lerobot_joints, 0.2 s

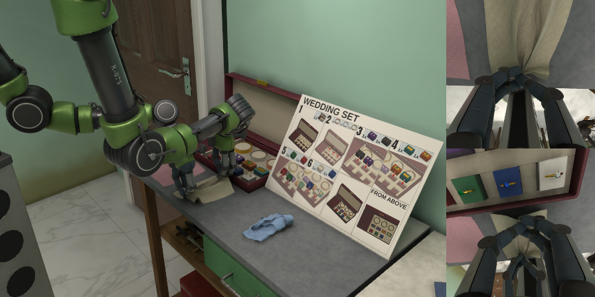R joints 11 3 88 40 -84 104, 495 -226 848, -6 3 -100, -42 -91 0, 0, tips 0 0 143, 12 10 145, -12 4 146. L joints -45 13 73 38 -72 102, 384 -172 829, 4 -1 -100, -42 -91 0, 0, tips 0 0 143, 12 -8 147, -12 -5 144. Torso joints 734. Camera -424 -798 1514, 75 46 -47, 51 -86 -4
{"right_j1.pos": 10.6, "right_j2.pos": 3.4, "right_j3.pos": 87.5, "right_j4.pos": 39.6, "right_j5.pos": -84.4, "right_j6.pos": 103.7, "right_grip.pos": 0, "right_thumb_x.pos": 0.0, "right_thumb_y.pos": -0.2, "right_thumb_z.pos": 143.2, "right_index_x.pos": 11.5, "right_index_y.pos": 9.5, "right_index_z.pos": 144.5, "right_middle_x.pos": -11.5, "right_middle_y.pos": 3.6, "right_middle_z.pos": 146.2, "left_j1.pos": -45.1, "left_j2.pos": 12.7, "left_j3.pos": 72.7, "left_j4.pos": 38.4, "left_j5.pos": -71.7, "left_j6.pos": 101.7, "left_grip.pos": 0, "left_thumb_x.pos": 0.0, "left_thumb_y.pos": -0.1, "left_thumb_z.pos": 142.9, "left_index_x.pos": 11.5, "left_index_y.pos": -8.0, "left_index_z.pos": 147.4, "left_middle_x.pos": -11.5, "left_middle_y.pos": -4.9, "left_middle_z.pos": 143.9, "t1.pos": 734.1}

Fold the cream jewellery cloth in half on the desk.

{"right_j1.pos": 10.4, "right_j2.pos": 3.5, "right_j3.pos": 88.7, "right_j4.pos": 39.6, "right_j5.pos": -85.3, "right_j6.pos": 105.0, "right_grip.pos": 0, "right_thumb_x.pos": 0.0, "right_thumb_y.pos": 9.7, "right_thumb_z.pos": 138.0, "right_index_x.pos": 11.5, "right_index_y.pos": 4.8, "right_index_z.pos": 142.7, "right_middle_x.pos": -11.5, "right_middle_y.pos": -7.7, "right_middle_z.pos": 140.7, "left_j1.pos": -45.4, "left_j2.pos": 11.1, "left_j3.pos": 77.3, "left_j4.pos": 37.5, "left_j5.pos": -72.9, "left_j6.pos": 102.8, "left_grip.pos": 0, "left_thumb_x.pos": 0.0, "left_thumb_y.pos": -15.4, "left_thumb_z.pos": 133.6, "left_index_x.pos": 11.5, "left_index_y.pos": 10.3, "left_index_z.pos": 138.8, "left_middle_x.pos": -11.5, "left_middle_y.pos": 4.1, "left_middle_z.pos": 139.5, "t1.pos": 734.1}
